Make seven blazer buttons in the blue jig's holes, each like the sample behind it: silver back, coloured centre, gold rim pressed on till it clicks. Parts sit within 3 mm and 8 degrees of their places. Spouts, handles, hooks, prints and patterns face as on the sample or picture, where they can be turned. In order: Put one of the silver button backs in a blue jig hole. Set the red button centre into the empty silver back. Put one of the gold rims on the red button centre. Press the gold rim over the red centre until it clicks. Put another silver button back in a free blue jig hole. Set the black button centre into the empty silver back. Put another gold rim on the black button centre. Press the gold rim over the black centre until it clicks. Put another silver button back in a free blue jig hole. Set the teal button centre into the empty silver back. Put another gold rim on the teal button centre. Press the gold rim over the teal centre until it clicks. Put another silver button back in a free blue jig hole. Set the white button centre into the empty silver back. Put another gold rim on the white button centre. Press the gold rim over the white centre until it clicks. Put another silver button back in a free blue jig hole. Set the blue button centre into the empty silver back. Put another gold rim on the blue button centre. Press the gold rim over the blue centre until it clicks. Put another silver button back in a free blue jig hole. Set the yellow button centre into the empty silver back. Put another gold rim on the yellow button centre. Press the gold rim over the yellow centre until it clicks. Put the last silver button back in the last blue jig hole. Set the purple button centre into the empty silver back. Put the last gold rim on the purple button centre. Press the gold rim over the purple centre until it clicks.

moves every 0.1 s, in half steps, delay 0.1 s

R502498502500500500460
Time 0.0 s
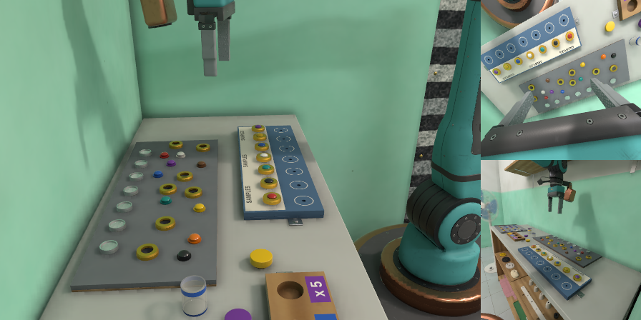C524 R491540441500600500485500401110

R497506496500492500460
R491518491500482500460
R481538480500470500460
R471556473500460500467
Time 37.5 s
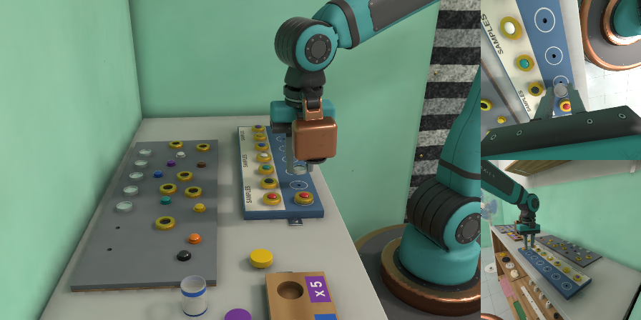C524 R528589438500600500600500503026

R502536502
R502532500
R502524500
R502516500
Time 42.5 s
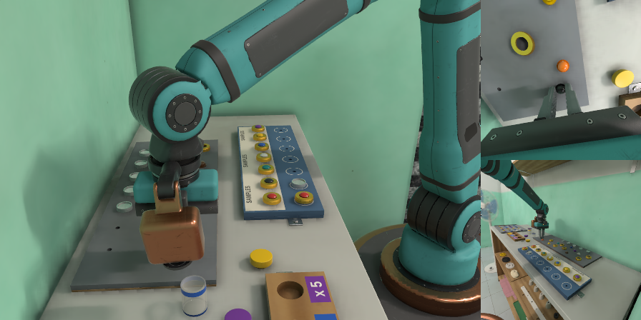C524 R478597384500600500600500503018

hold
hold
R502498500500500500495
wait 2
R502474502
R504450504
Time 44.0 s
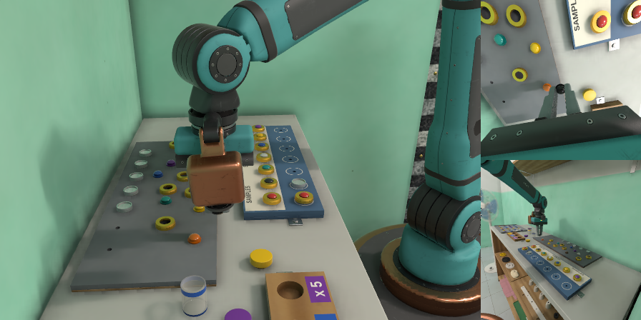C524 R493586399500600500600500504016

R597498603
R596498603
R596500605
R594502603
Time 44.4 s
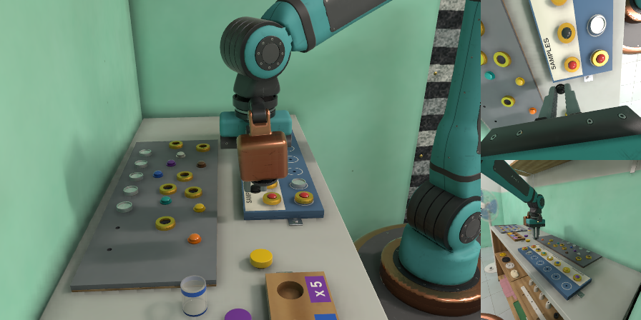C524 R508586416500600500600500504016

R589504597
R579508585
R562512566
R544512548
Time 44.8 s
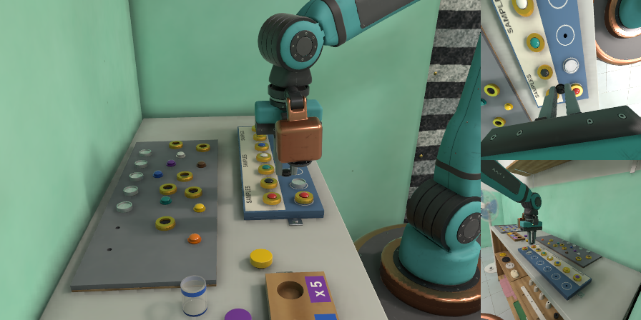C524 R522587432500600500600500504016

R527508527
hold
hold
hold
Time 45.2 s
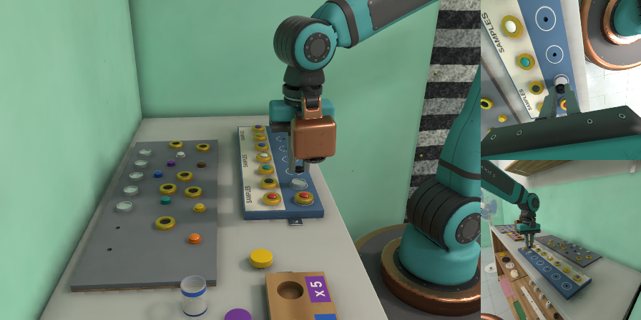C524 R528588438500600500600500503016

hold
R502512500
R502526502
R502532502
R502530502
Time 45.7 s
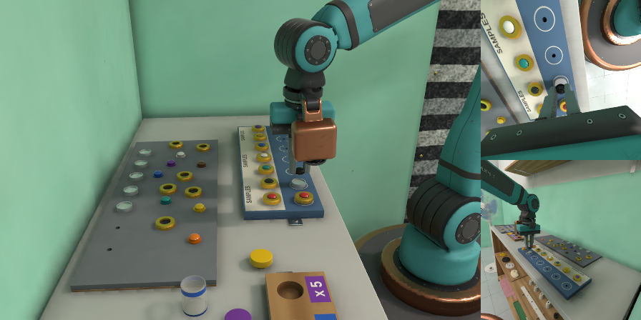C524 R528590438500600500600500503016

R502522500
R502516500
hold
hold
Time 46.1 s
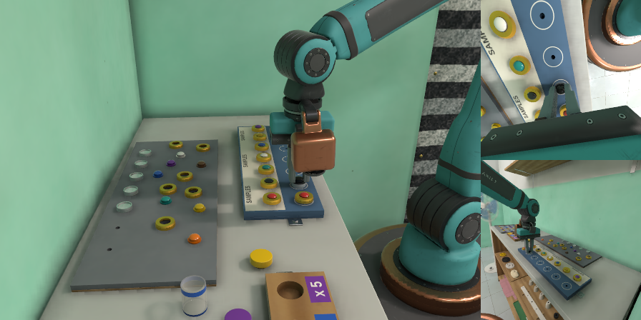C524 R528595438500600500600500503016

hold
R502500500500500500510
hold
hold
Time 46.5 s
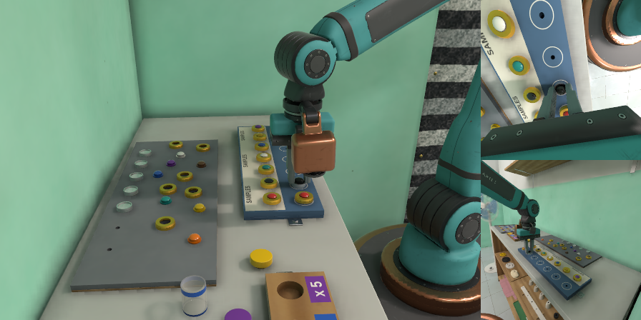C524 R528595438500600500600500503025

hold
R502490500
R502472500
R490456494
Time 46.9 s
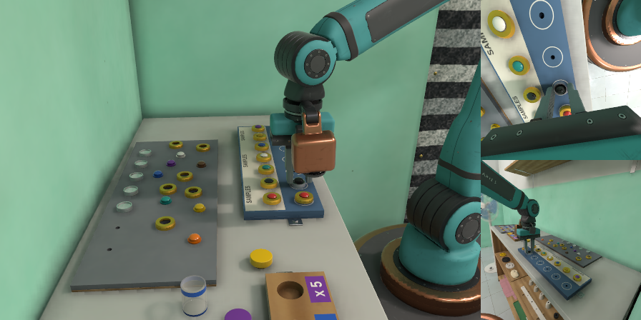C524 R528594438500600500600500503026

R471450483
R439456466
R410470451
R386482438500500500517
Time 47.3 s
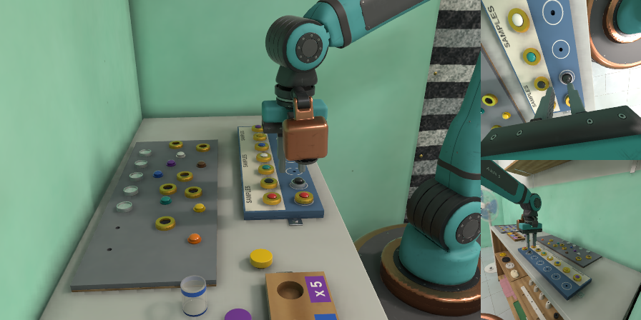C524 R522587435500600500600500503026

R374490430
R370494428
R368498428
R368500428
